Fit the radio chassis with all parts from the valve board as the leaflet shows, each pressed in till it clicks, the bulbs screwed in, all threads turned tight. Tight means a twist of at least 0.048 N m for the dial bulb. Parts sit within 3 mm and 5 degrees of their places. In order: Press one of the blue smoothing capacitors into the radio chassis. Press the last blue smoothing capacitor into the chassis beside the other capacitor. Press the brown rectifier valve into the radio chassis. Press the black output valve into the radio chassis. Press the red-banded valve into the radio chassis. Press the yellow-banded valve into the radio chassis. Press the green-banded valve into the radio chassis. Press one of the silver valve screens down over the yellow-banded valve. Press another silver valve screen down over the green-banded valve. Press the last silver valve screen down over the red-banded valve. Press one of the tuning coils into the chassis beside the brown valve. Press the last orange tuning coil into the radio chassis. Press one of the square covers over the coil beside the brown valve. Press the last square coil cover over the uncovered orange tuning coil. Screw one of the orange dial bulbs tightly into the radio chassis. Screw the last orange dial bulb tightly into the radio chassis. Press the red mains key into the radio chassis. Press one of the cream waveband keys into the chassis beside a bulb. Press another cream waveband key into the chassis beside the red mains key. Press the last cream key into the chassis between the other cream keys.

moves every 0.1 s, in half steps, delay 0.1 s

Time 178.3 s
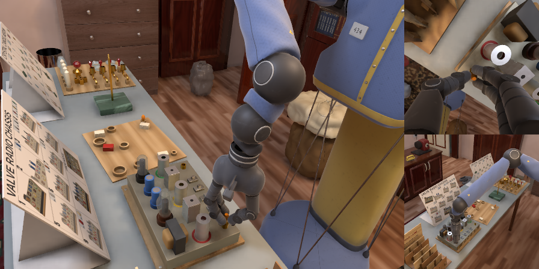C534 R525641375496600504411495545000t500488676i515509677m485513679e525502468

hold
R503500501
R503504501t500505498i500498499m500492497
R502506499498504501500t500506498i500497499
R502504499496524505500m500491497
R502502499492550507500
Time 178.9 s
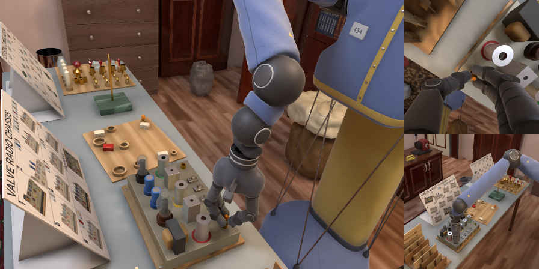C534 R525643375496600504413494548000t500488676i515507677m485512678e524504469

R499502498486574508500i500499500e474530519
R497500499484590509500t500506498m500492498
R500500500483592507500
R498500501481592506500
R498500501480594505500
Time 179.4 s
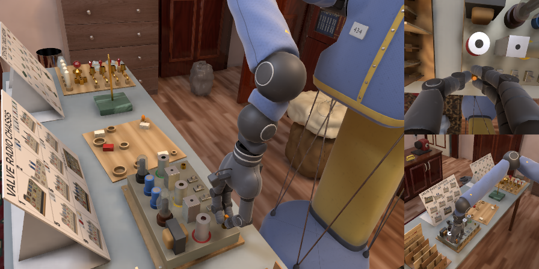C534 R524643375489599496469500595000t500489676i515507677m485512679e516512476

R498500501481596499500
R497500499485596497500e484542512
R497500502485600495500
R498500501487598494500
R498500501487598494500
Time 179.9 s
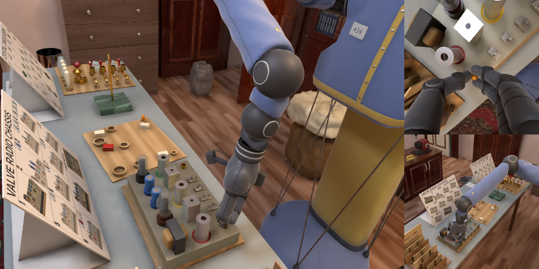C534 R523643375486599493557514581000t500489677i515507677m485512679e511523480

R499500503487600494500e489544509
R500500504487600494500
R502500503487596494500
R504500502487594494500e494534506
R504500502487596494500
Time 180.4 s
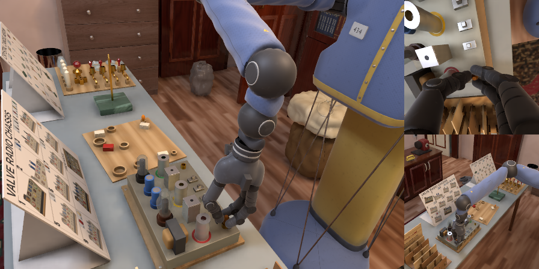C534 R522643377487599493599513500000t500489676i515506676m485511679e508533483

R505500501487596494500
R505500501487594494500
R507500500487596494500
R507500500487594494500
R506500499487594494500e499526498
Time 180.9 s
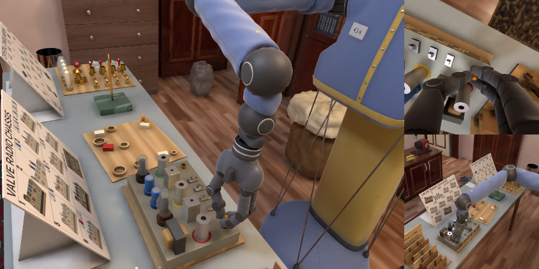C534 R523643378487599493567504426000t500489676i515506676m485510679e507541485

R507500496487592494500
R507500496487590494500e501516497
R507500496487590494500e501500495
R506500494488578495500e501470495
R504500495491558496500
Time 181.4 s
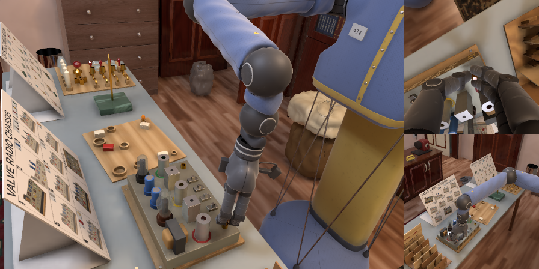C534 R524643378487599493478490403000t500489676i515506676m485510678e506542485

R504500495496532498500
Re504468495
Re502466496
Re501472497
hold
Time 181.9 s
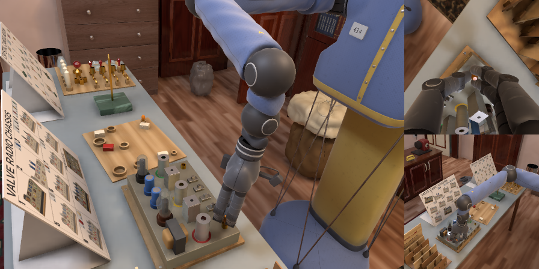C534 R525643378487599493459488410000t500489676i515506676m485509678e507538484

hold
Rt500507498i500499500
Rt500503498i500503500m500498498
Rt500497499i500508501m500504499
Rt500493500i500511502m500507500
Rt500492501i500512502m500508500
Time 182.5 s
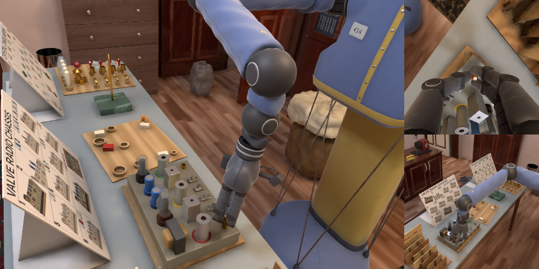C534 R525644378487599493459488410000t500488675i515507676m485510677e507537484

Ri500511503m500508501
Rt500498501i500504501
Ri500500501m500501500
R502496499501494502500i500499500m500499500e500494500
R499490498504474502500e504470495
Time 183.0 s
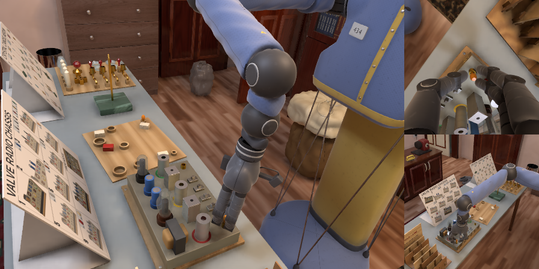C534 R525644377487599493460488409014t500481677i515518679m485518678e507536484

R499484498507448505500e506460494
R499486498511426507500e508464491
R500492500514410508500e508466493
R500496500513404506500e508468493
R500496500513402506500
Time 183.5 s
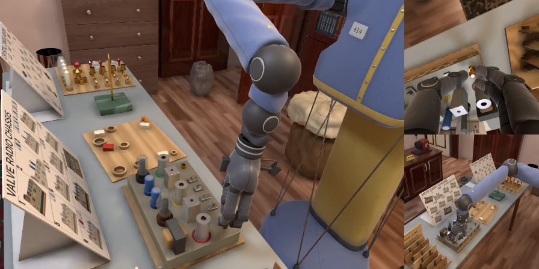C534 R524641377486599493523496403014t500481677i515518679m485517678e509525483

R501496497513404506500
R501498497514404508500e514464488
R501498497514402508500
R500496496513404506500
R501498497513404506500e516464488
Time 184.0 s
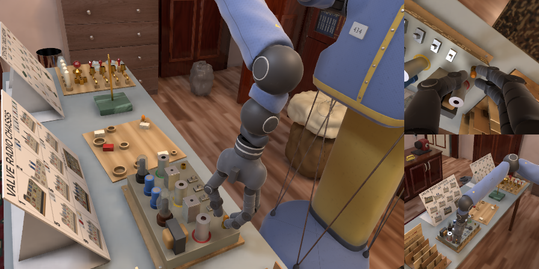C534 R523641376486599493592510461014t500481677i515518679m485517678e512515480

R501496497513404506500
R503496498513402506500
R503496498514400508500e524462482
R503498498514400508500e531454478
R505498497514398508500
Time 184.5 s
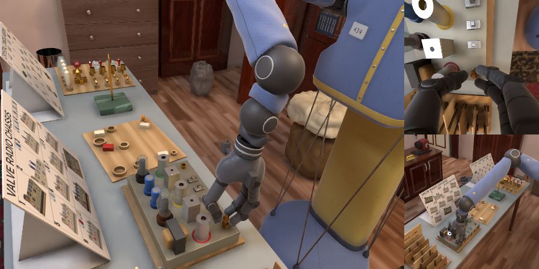C534 R523641376486599493588516544014t500481677i515518679m485517678e517505476

R503498498514398508500
R506498499513398506500e532462479
R504498500515398505500
R504496500514398508500
R504496500514398508500
